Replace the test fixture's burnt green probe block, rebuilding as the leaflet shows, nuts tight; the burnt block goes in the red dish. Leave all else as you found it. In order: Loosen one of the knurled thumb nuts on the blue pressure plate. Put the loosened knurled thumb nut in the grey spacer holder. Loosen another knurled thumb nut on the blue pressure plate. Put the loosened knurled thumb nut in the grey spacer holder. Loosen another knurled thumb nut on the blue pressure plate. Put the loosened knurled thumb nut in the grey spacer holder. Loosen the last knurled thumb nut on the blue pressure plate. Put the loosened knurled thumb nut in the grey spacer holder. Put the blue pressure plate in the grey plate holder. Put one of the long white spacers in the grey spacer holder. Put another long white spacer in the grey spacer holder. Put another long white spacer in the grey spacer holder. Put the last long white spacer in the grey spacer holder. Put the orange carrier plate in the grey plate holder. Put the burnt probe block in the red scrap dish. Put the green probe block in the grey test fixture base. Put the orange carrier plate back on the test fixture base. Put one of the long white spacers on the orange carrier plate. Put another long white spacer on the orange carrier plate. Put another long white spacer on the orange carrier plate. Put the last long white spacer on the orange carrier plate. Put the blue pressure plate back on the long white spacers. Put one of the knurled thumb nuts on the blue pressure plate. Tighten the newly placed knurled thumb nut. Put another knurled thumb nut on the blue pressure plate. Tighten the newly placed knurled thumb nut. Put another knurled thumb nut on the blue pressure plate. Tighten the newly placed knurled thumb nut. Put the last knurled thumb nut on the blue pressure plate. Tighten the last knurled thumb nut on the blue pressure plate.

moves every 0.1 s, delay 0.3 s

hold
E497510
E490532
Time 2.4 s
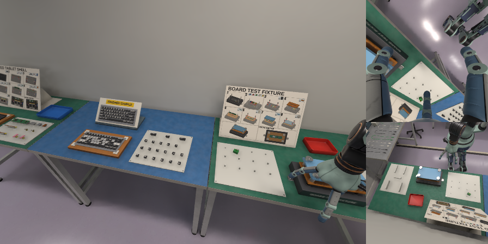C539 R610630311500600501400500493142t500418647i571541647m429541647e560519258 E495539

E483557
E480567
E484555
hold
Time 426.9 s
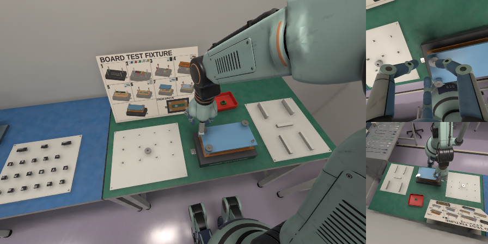C556 R509626327500600500590500457041t500471646i525514646m475515646e540512265 E490556

R446508488499452501500
R446514489499452501500
R450521490499453501500
R456530491500452501500
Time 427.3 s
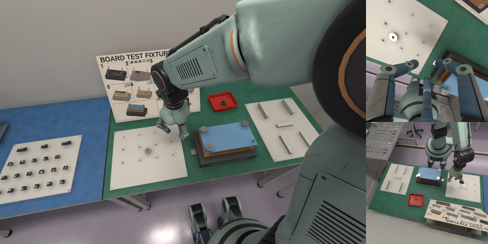C556 R489626323501600500598499519041t500471646i525514646m475515646e534514268 E490556

R465539492500452502500
R477541495499457502500
R489536498499465501500
R496525499500476501500
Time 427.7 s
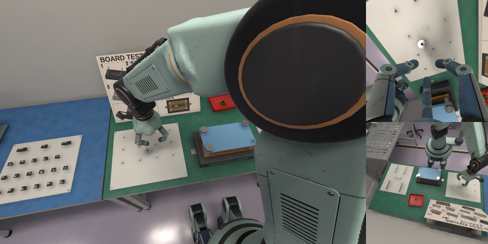C556 R465637318501600500553499585041t500471646i525514646m475515646e517523276 E490556

R499511499500489501500
hold
hold
hold
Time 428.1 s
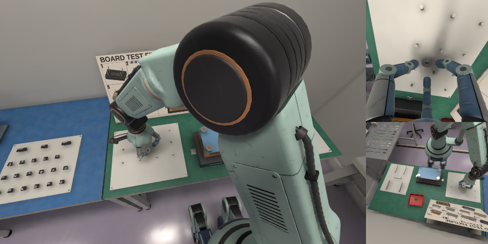C556 R460650317500600500510500599041t500471646i525514646m475515646e511528280 E490556

R500508500
R500515500
R500515500
R500512500
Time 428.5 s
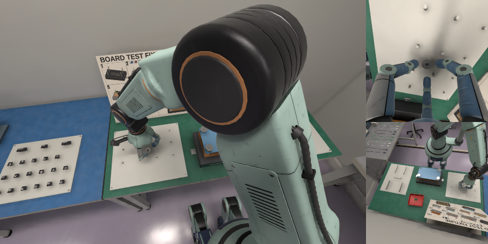C556 R460650317500600500510500600041t500471646i525514646m475515646e511528280 E490556

R500506500
hold
hold
Rt500505500i495498500m504498500
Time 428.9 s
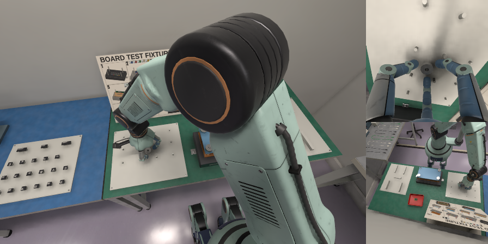C556 R460657317500600500510500600041t500471646i525514646m475515646e509531283 E490556

Rt500511500i490495500m509495500
hold
Rt500501500i497498499m502499500
Rt500507497i490494495m509494496
R500501500t500514493i482489489m517490490
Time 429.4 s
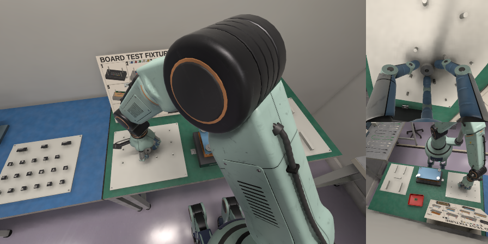C556 R460657317500600500510500600029t500479646i519511647m480512646e509531283 E490556

R500500500t500518491i478487487m522487487
R500495500t500513494i485491492m516491492
R500488500500499500500m514491492
R502477500500491500500
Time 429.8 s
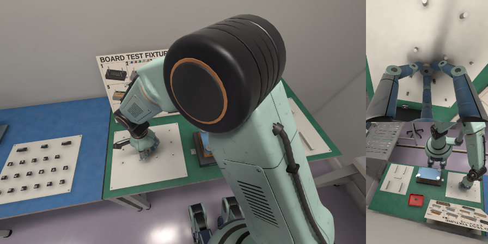C556 R460657317500600500510500600021t500481646i515509645m484510645e509531283 E490556

R505466501500481500500
R515456500500472500500
R525451500500466500500t500515492i483489489m517489490
R538455500500462500500t500517491i481488487m519488488
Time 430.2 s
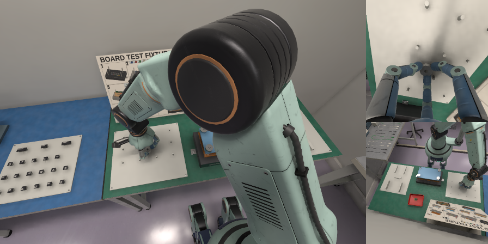C556 R461650317500600500500500600021t500481646i515509645m484510645e513526279 E490556

R548465500499462500500t500519490i478486485m521486486
R556476500499463499500
R559485500500463499500i479486486
R561492500500463499500
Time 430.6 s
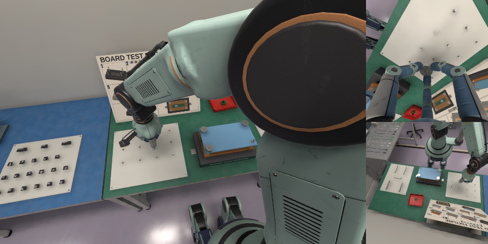C556 R474630317499600500450499587020t500481645i515509645m484510645e529515269 E490556

R563497500499462499500
R563499500499462499500
R563500500500462499500
R563500500500462499500
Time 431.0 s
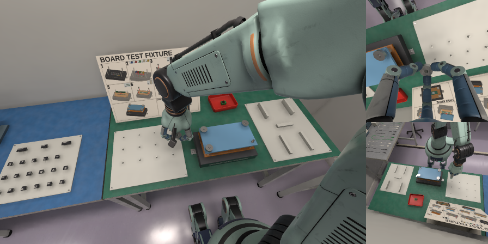C556 R500624317499600500412499547020t500481645i514509645m484510645e542509259 E490556

R562500500500463499500
R562501500500463499500
R563501500500462499500
R562501500500462499500
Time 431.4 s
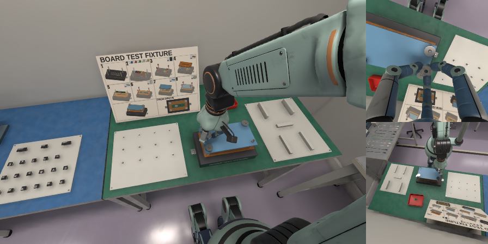C556 R527624316499600500400499492020t500481645i514509645m484510645e547507251 E490556

R560502500501463499500
R545509500501469499500
R530515500500477498500
R516512500500487498500
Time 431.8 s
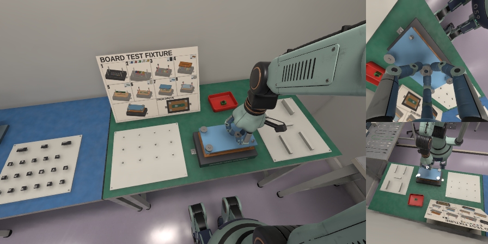C556 R554624316499600500421499439020t500481645i515509645m484510645e547507250 E490556

R505504500500496499500
R500501499500499499500t500517491i483487489m517487489
R500500500t500513494i487490493m513490493
hold
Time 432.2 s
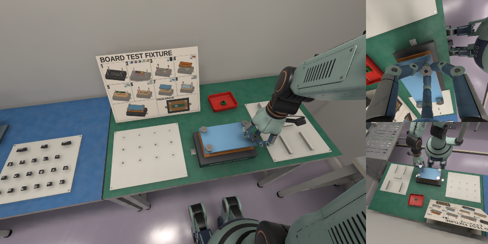C556 R565628316499600500441499420020t500481645i515509645m484510645e547508254 E490556

R500500500i487490492
R500501498
R500503499
R500505500
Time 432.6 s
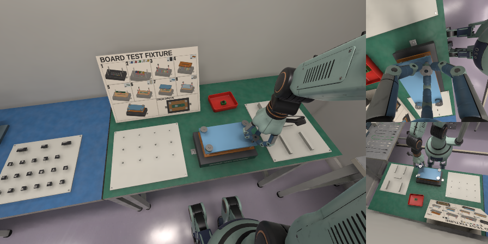C556 R565629316500600500441500419021t500481646i515509645m484510645e547508254 E490556

R500505500
R500504500
hold
hold
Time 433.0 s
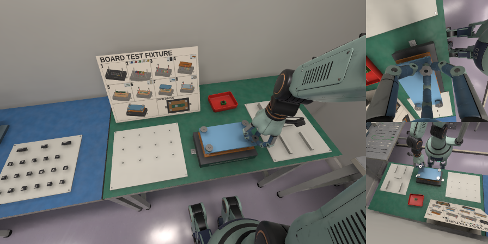C556 R565630316500600500441500419021t500481646i515509645m484510645e548508255 E490556

hold
R500502500
R500504500
R500504500
R500503499500504500500t500514493m512489492
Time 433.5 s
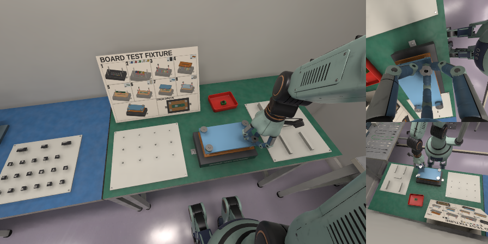C556 R565631316500600500441500419021t500481646i515509645m484510645e548508256 E490556

R500502500500525500500
R500501500500547500500
R499501500500557500500t500515493i485489491m514488492
R499501501500559500500t500516492i482487489m516487490
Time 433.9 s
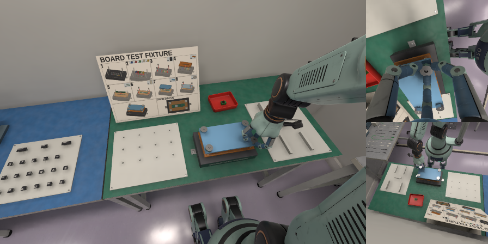C556 R565633316500600500435500424021t500481646i515508645m484510645e548508257 E490556

R500501501500560500500t500519490i480486486m519485487
R500501501499560499500i479486486m519485487
R500500501499559500500
R500500501500559500500
